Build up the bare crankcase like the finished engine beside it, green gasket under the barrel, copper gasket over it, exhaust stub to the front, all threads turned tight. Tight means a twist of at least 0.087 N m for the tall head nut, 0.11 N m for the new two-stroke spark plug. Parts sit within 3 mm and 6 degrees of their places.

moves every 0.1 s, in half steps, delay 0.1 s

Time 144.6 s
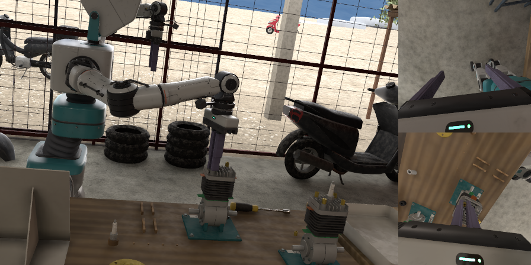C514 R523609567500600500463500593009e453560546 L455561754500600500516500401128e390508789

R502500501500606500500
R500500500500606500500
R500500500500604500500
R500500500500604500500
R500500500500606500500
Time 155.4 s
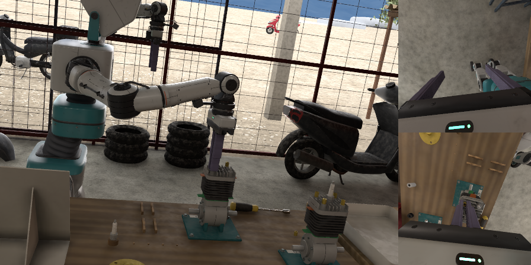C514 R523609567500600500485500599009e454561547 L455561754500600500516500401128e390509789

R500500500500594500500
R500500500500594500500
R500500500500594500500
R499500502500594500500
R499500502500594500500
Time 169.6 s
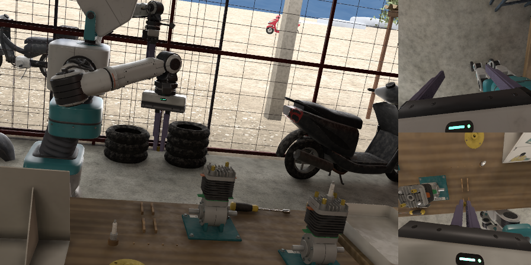C514 R479601572500600500400500508009e420555533 L451561754500600500516500401128e386509789

hold
hold
hold
hold
R519500503500492500500
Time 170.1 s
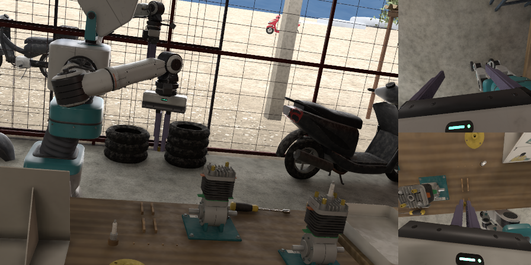C514 R480601572500600500400500508009e420555533 L452561754500600500516500401128e387509789

R540500505500484500500
R560500509500474500500
R573500512500464500500
R578500513500460500500
R581500513498460499500
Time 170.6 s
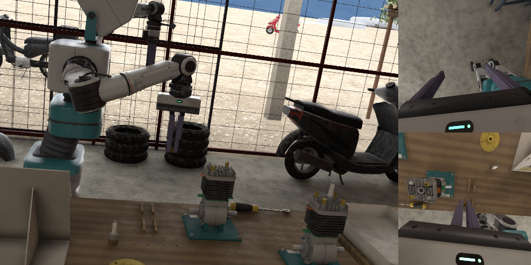C514 R492601574499600500401499488009e433558536 L452561754500600500516500401128e387509789

R582502511500460497500
R579504512500458497500
R572504511500460497500e549494531
R562506508498464499500e539488528
R546508505498474499500e529494522
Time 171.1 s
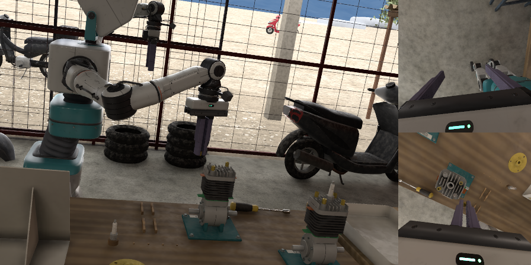C514 R514602578499600500413499451009e452561546 L452561754500600500516500401128e387509789

R531512503500484497500
R516514503500492497500
R504516501
hold
hold
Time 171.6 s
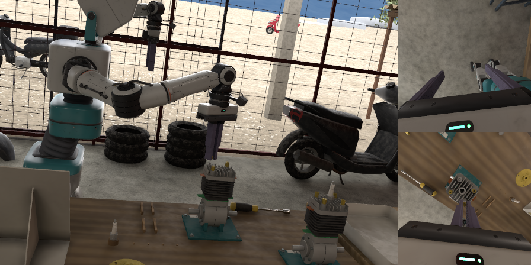C514 R521605579500600500421500439009e456561550 L452561754500600500516500401128e387509789

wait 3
R500502500
R500504500
R500506500
R500508500
R500508500
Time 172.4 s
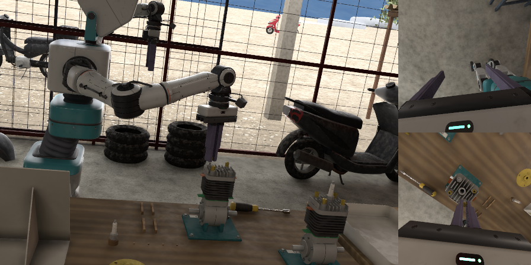C514 R521606579500600500421500439009e456561550 L452561754500600500516500401128e387509789

R500508500
R500508500
R500508500
hold
R500500500
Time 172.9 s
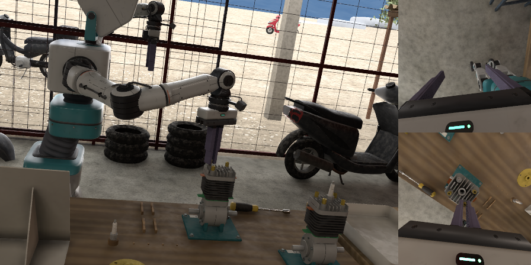C514 R521608579500600500421500439009e455562549 L452561754500600500516500401128e387509789

hold
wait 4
R500500500500546500500
R500500500500592500500
R500500500500608500500
R500500500500608500500
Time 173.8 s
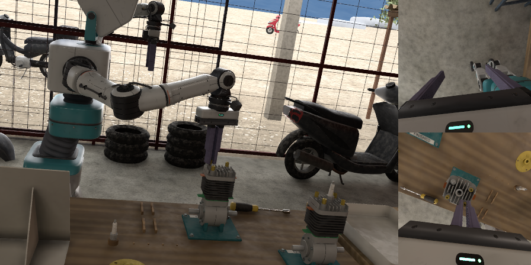C514 R521608579500600500405500470009e456562549 L452561754500600500516500401128e387509789

R500500500500608500500
R502500501501608498500
R502500501501610498500
R502500501500610500500
R502500501500608500500
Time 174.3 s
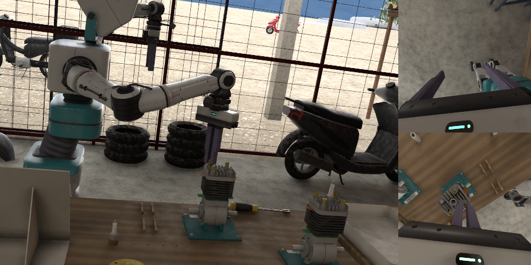C514 R521608579500600500426500567009e456563550 L452561754500600500516500401128e387509789

R502500501501608498500
R500500500501610498500
R500500500500610500500
R502500501500608500500
R502500501500608500500
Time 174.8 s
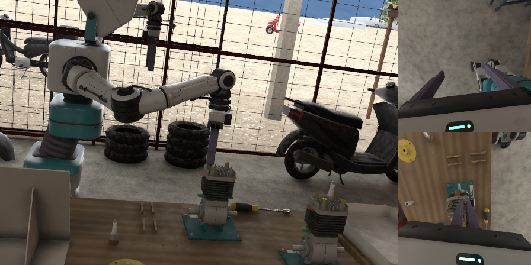C514 R521608579500600500521500598009e456564550 L452561754500600500516500401128e387509789

R500500500500610500500e497496497
R500500500500610500500
R500500500500608500500
R500500500500608500500
R500500500500610500500e501490498
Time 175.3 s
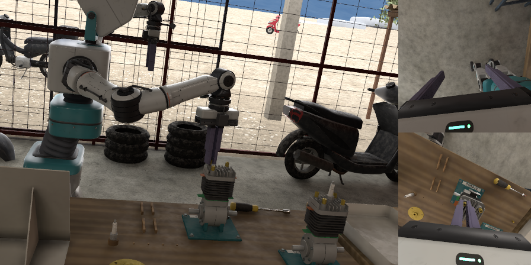C514 R521608579500600500595500532009e456564550 L452561754500600500516500401128e387509789

R500500500500610500500
R500500500500608500500
R500500500500602500510
R500500500500564500508
R500500500499522502500
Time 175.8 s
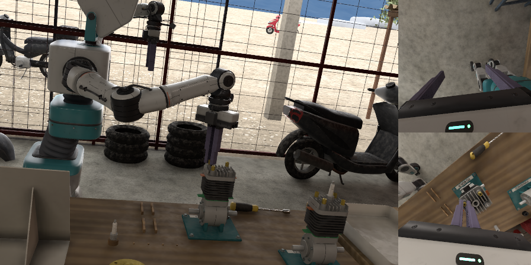C514 R521608579500600500576500435009e456564550 L452561754500600500516500401128e387509788

hold
R500500500500492500500
R500500500500454500500
R500500500500416500500
R500500500500398500500
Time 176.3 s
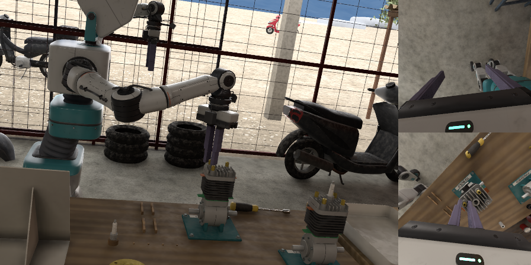C514 R521608579500600500579500439017e456564550 L452561754500600500516500401128e387509788

R500500500500396500500
R500500500500396500500
R500500500500394500500
R500500500500394500500
R500500500500396500500e495490496
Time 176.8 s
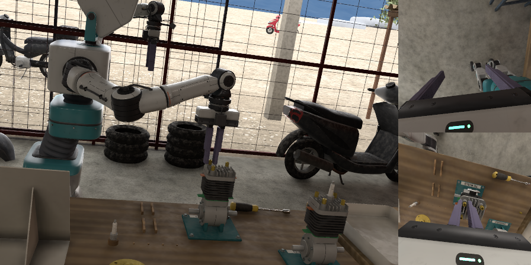C514 R521608579500600500594500533017e456563550 L452561754500600500516500401128e387509788

R500500500500396500500
R500500500500394500500
R500500500500394500500
R500500500500396500500
R500500500502396501500
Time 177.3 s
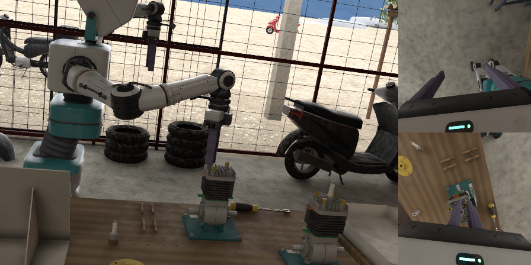C514 R521608579500600499522500597017e455562549 L452561754500600500516500401128e387509789

R500500500502396501500
R500500500500396500500
R500500500498394499500
R500500500500394500500
R500500500500396500500
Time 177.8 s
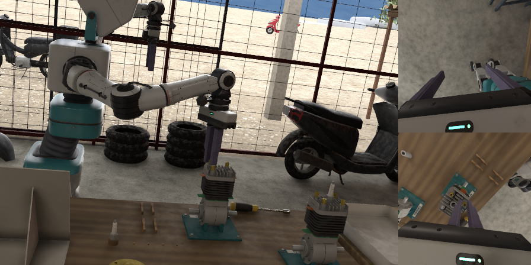C514 R521608579500600500430500571017e455562549 L452561754500600500516500401128e387509789

R500500500500396500500
R501500498500396500500
R501500498500396500500
R500500500500394500500
R500500500500394500500
